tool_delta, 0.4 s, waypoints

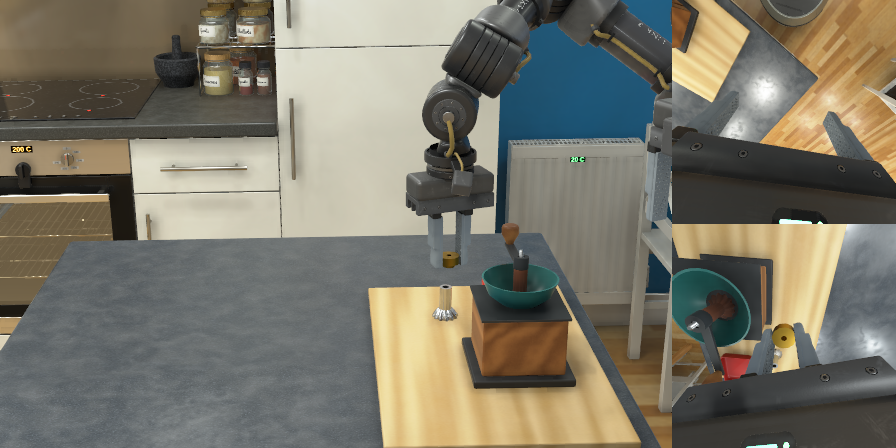R 148 537 1356, 1 100 0, -95 1 -30, 26. L 357 364 993, 0 100 0, 43 0 -90, 110. Camera 1623, -1 34 94, 100 2 0

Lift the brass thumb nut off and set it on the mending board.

R478550577499501594474 L500500500
